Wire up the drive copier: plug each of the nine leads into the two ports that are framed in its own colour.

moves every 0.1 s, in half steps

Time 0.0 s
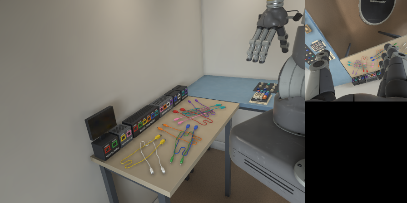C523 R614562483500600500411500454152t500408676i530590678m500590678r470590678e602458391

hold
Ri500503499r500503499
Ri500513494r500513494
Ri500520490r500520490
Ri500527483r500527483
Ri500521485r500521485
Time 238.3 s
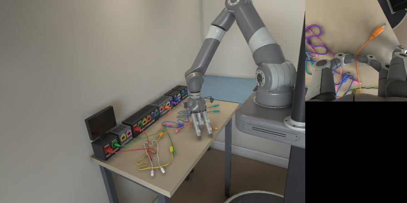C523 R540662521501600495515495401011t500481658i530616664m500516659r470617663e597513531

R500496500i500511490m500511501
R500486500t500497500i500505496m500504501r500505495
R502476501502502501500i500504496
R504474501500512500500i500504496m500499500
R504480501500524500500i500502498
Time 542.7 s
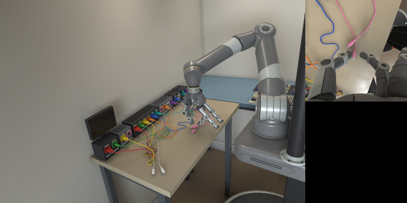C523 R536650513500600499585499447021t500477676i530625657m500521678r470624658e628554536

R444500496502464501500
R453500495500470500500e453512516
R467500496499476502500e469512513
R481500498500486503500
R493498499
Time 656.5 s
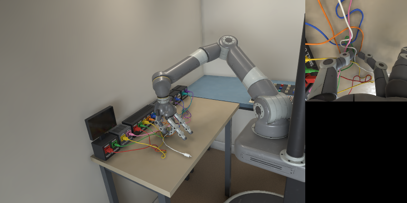C523 R498656506500600500578500438008t500483676i530625657m500514678r470624657e587564542

R499502502t500505500m500494500
Rt500505500m500494500
R500500500500502500500t500505500m500494499
Rt500505500m500494499
Rt500505500m500494500
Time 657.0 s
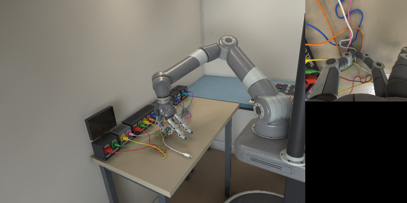C523 R498656506500600500578500437000t500488676i530625657m500508679r470624657e587564541

Rt500506500
Rt500506500
Rt500505498m500491496
Rt500512494i500497503m500480490r500495504
Rt500518491i500493506m500471485r500493506
Rt500520490i500491507m500469483r500492506
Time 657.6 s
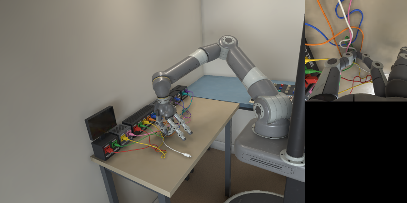C523 R498656506500600500578500437000t500490677i530622660m500507680r470621660e587564541

Ri500492506r500492506
Ri500492506r500492506
Ri500492505r500492505
Ri500492505r500492505
Rt500519490i500494504m500470483r500494504
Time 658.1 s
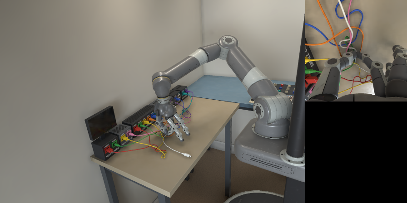C523 R498656506500600500578500437000t500490677i530608669m500507680r470608669e587564541

R500496500t500511494i500503498m500481489r500502499
R500490500t500498498i500513491m500499496r500513491
R500488500t500490499i500515489m500510498r500516489
R500488500t500489500i500513489m500512499r500514489
R500480500t500490500m500511500
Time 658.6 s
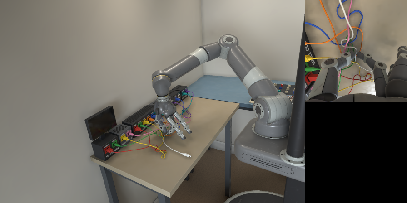C523 R498654506500600500578500437008t500483676i530621660m500514677r470621660e587562541

R500472500t500495500m500505500
R502466501500498500500t500499500
R506464505
R516468515500496500500m500499500e524488499
R526474529500492500500e535492505
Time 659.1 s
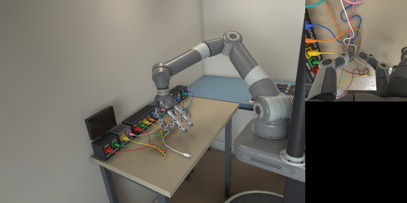C523 R499645507500600500579500439017t500479676i530624657m500519677r470625657e591558539

R534480538500488500500e545492505
R540482543500486500500e552494503
R542484544501486498500m500500501e551494500
R539484541501488498500
R529486531500490500500
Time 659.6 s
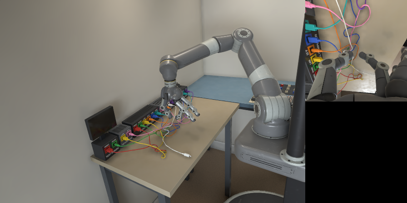C523 R510640519500600500586500449016t500479676i530624657m500519678r470625657e605556540

R521490522500492500500
R511496512
hold
hold
hold
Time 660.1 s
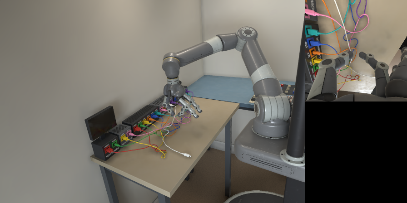C523 R513639522500600500588500453016t500479676i530624657m500519678r470625657e609556539

hold
hold
Re497520516
Re496536527
Re496538527
Re494540526
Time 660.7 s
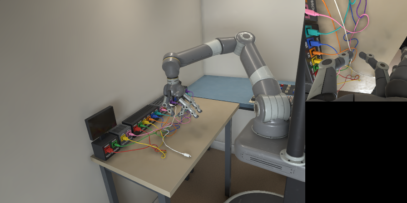C523 R513639522500600500588500452016t500479676i530624657m500519678r470625657e609562544

Re494538523
Re494534521
R497504513
R492508529500498500500
R487508541498494499500
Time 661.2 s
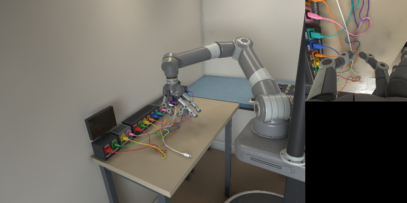C523 R511640526500600500589500454016t500479676i530624657m500519678r470625657e608569548

R485510550500494500500
R485510547e495514506
R488508534503500503500e496530515
R493506518e497528513
R498502506
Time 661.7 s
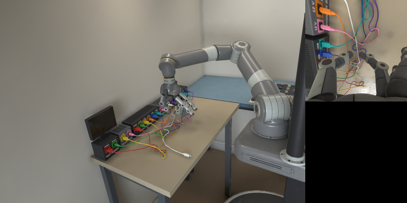C523 R508642535499600500590501455016t500479676i530624657m500519678r470625657e607574551

hold
hold
hold
hold
R500506503e501522511
R503514503e504500501
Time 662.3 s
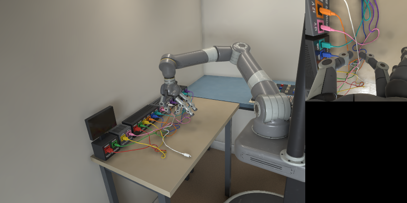C523 R508643536499600501590502455016t500479676i530624657m500519678r470625657e607576552

R504522501498496499500e504450475
R505526494498494499500e500450474
R505530494498496499500e497478487
R504528498
R501522498500498500500
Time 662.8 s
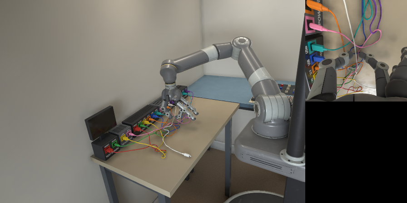C523 R510650535500600500591500458016t500479676i530624656m500519678r470625657e607568548

R500518500
R500514500
R500508500
R500502500
hold
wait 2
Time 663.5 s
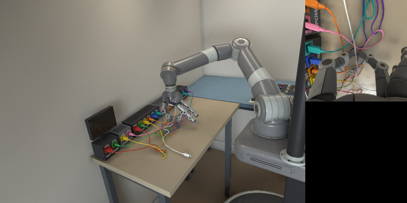C523 R510653535500600500591500459016t500479676i530624656m500519678r470625657e606570549

Rt500505500m500494500
hold
Rm500494499
Rt500505500m500494499
Rm500495500
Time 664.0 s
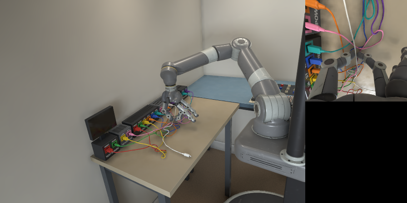C523 R510653535500600500591500459002t500485676i530624656m500511678r470625657e606570549

Rt500505500m500496500
Rt500505500m500495500
Rt500506500m500494500
Rt500504499m500497499
Rt500508496i500499501m500489495r500498502
Rt500514494i500497503m500480491r500493506
Rt500518492i500494505m500474487r500493506
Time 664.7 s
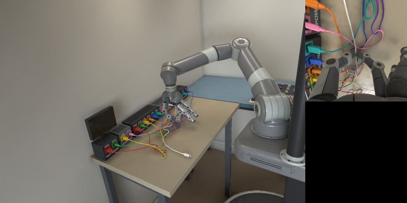C523 R510653535500600500591500459000t500487677i530623658m500509679r470621660e606570549

R502498501i500492506r500492506
R507488503500502500500i500492506r500492506
R512478507500504500500i500492506r500492506
R514472508500506500500i500492505r500492505
R514472511500506500500i500492505r500492505
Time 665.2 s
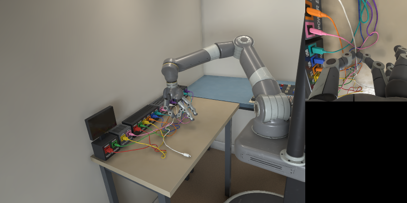C523 R512648537500600500590500456000t500487677i530610667m500509679r470608669e609567547

R517472514500506500500i500492505r500492505
R520472516500508500500i500494504r500492505e522492495
R526478526500512500500i500494504r500493504
R530486532498514499500i500493504
R534492538500514500500i500493504
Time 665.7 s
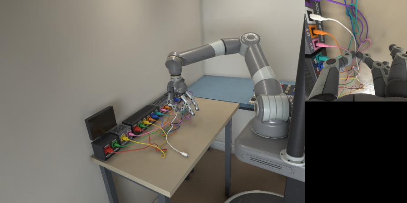C523 R519642543500600500585500447000t500487677i530600674m500509679r470599675e617564545

R536494542501516498500i500493503r500498500
R536494542501516498500i500496502e531500497
R534496540500516500500r500498501
R535500543500516500500r500498501
R533500542501516498500
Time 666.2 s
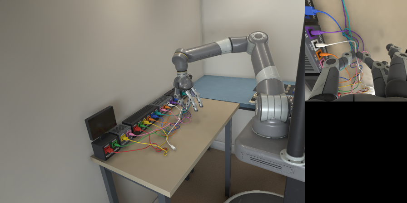C523 R529641555500600500575500434000t500487677i530595676m500509679r470596676e626564544

R530502539501516498500
R527506540500514500500e521508499
R526510541500514500500e520514504
R524510540500514500500
R524510537501514498500
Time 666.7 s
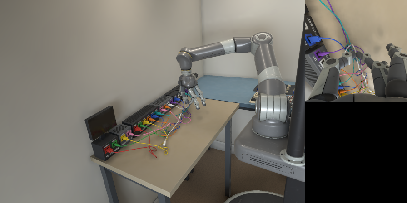C523 R536643566500600500565500424000t500487677i530595676m500509679r470595676e632566544

R524510537501514498500
R521508535500512500500
R517508527500510500500
R509504515
hold
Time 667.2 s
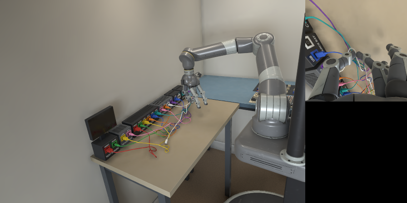C523 R541645573500600500558500419000t500487677i530595676m500509679r470595676e634566543

hold
hold
hold
R500502500t500515493i500503499m500478489r500503499
Rt500506496i500514493m500490494r500514493
R500504500t500496498i500524485m500504498r500524485
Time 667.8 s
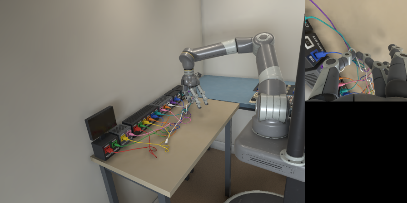C523 R541646573500600500558500419000t500487676i530604672m500510678r470604672e634566544

Rt500492499i500522485m500509499r500522485
R500502500t500491500i500515488m500510500r500515489
Ri500509493r500509493
R500492500t500497500m500502500e503504503
R500480500t500499500
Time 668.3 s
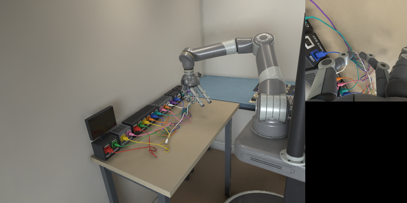C523 R541645573500600500558500419018t500479676i530625656m500519678r470625657e634567544

R500472500t500501500m500499500
R500470497
R497474487
R493480477500498500500
R487488459500494500500
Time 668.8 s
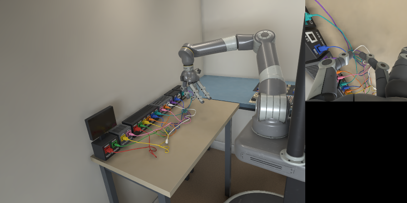C523 R540638570500600500559500420016t500479676i530625657m500519678r470624657e634563541

R483498445500490500500e498498499
R481502438500490500500e496502502
R480502432499490502500e494500501
R480500430497488500500e490496500
R478500428498488499500e486496502
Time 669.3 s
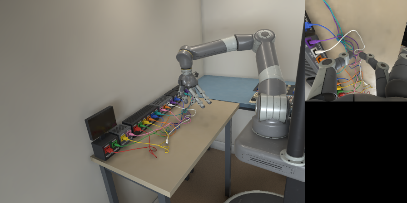C523 R534638551500600500568500426016t500480676i530625657m500519678r470624657e632562541

R477502430500488500500e483498505
R478502431500488500500e482498503
R481502434499490502500e480498502
R480500435499490502500e479500504
R485500449498492499500
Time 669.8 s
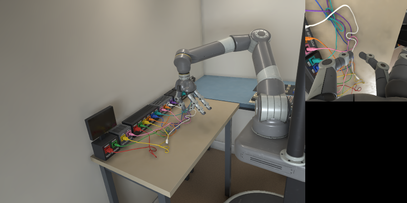C523 R528639533500600501575500434016t500480676i530625657m500519678r470624657e627561542

R489502466498494499500
R495500483
hold
hold
hold
hold
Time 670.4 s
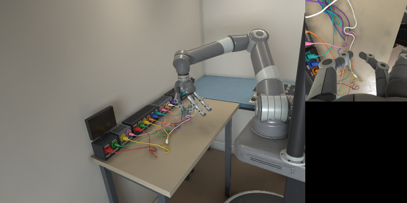C523 R527639529500600500576500435016t500480676i530625657m500519678r470624657e625561542

R490506497
R477512494500498500500
R468516492
R465518490500498500500
R463518488499496502500
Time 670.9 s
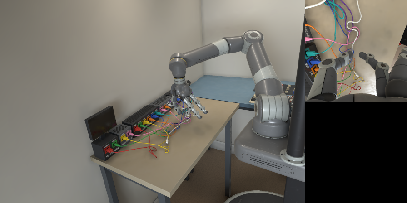C523 R521642528501600500577499436016t500480676i530625657m500519678r470624657e617562544

R466518488
R471516492502498501500e470512509
R478512492e475512508
R488506496
hold
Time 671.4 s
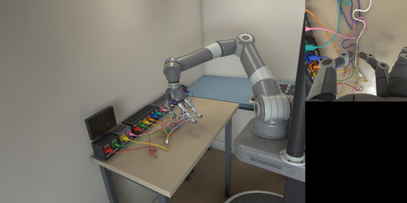C523 R514646525500600500578500438016t500480676i530625657m500519678r470624657e610564546

hold
hold
hold
R503512503500498500500
R508524506
R512530507
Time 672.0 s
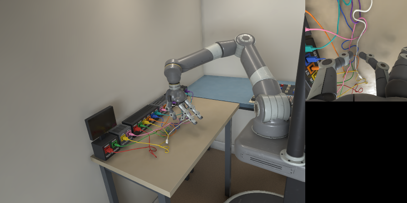C523 R515649526500600500579500438016t500480676i530625657m500519678r470624657e610565546

R511532506500498500500
R506528505
R505524504
R504518501
R501516498
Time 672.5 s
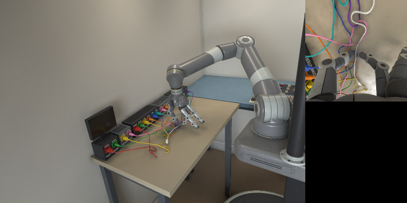C523 R517656527500600500579500439016t500480676i530625657m500519678r470624657e611568548

R500514500
R499514502e499514507
hold
Rt500499501
hold
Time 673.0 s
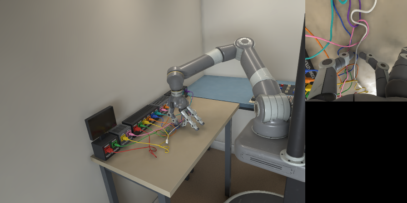C523 R516658527500600501579501439015t500481675i530625657m500519678r470624657e611570549

Rt500498501
hold
Rt500497501
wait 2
R500506500498500499500t500503501m500496500
hold
Rt500504500m500496500
Rt500499500m500496500
Rt500499500m500496500
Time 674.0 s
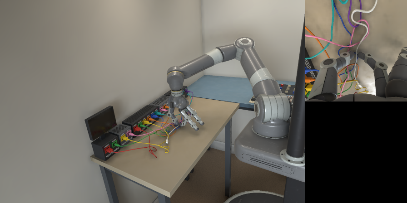C523 R516658527499600500579501439008t500482676i530625657m500514678r470624657e611570549

Rm500496500
Rm500496500
Rm500496500
Rm500495500
Rm500495500
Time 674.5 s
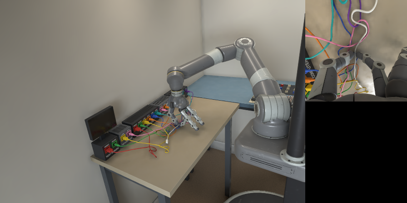C523 R516658527499600500579501439003t500482675i530625657m500508678r470624657e611570549

Rm500495500
Rt500502499m500496498
Rt500508497i500497503m500488494r500497502
R501500498t500513495i500493506m500481489r500493506
R501496498t500515495i500491508m500479489r500491508
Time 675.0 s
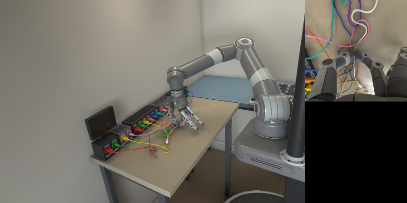C523 R516658527500600500579500439000t500482675i530622659m500505678r470619662e611570549

R503492500i500492506r500493506
R502488501i500492506r500494504
R500484500i500492506r500495504
R502482501i500492505r500497502
R506474502i500494504m500478488
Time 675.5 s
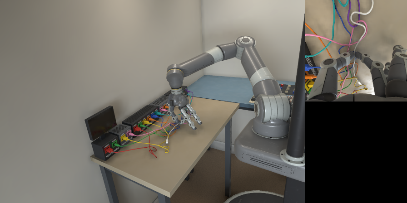C523 R517655527500600500579500439000t500483675i530609669m500506678r470608670e612568548

R509466505
R512462504i500495503r500499501
R512462504500502500500i500497502r500498501e519486492
R513462506r500499500e518488491
R513462506i500499500e517484488
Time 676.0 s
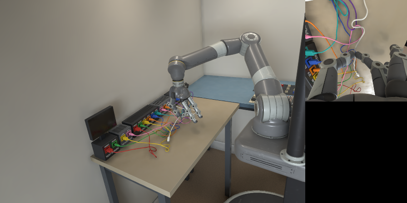C523 R520644529500600500579500438000t500483675i530604673m500506678r470604673e617563545

R515462504i500500499e518482487
R517460504500502500500i500499500e520482485
R522460505i500496502e523484485
R522460505i500494503
R523460503498502499500
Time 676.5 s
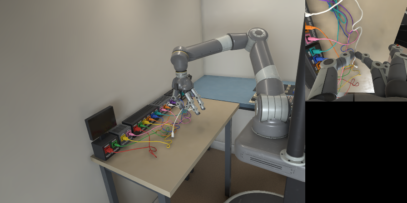C523 R525633530499600500578501438000t500483675i530599674m500506678r470601674e624558541

R526460503i500497501
R527460501i500497501
R527460501501502498500
R526460503
R526458503e525490484
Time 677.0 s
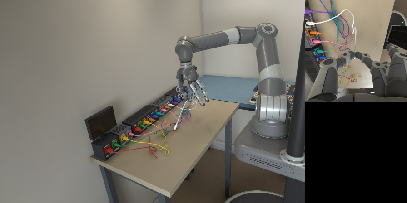C523 R533622531500600500577500436000t500483675i530595676m500506678r470601674e631553535

R526458503500502500500
R526460503
R524464502
R519472502e515500494
R509484502498502499500e506506502
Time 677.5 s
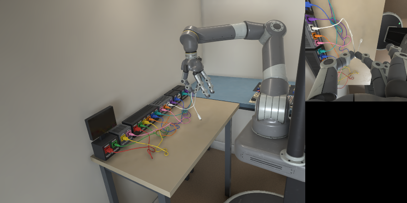C523 R539611531500600500576501435000t500483675i530595676m500506678r470601674e638552531

R502496501e500502503
hold
hold
hold
hold
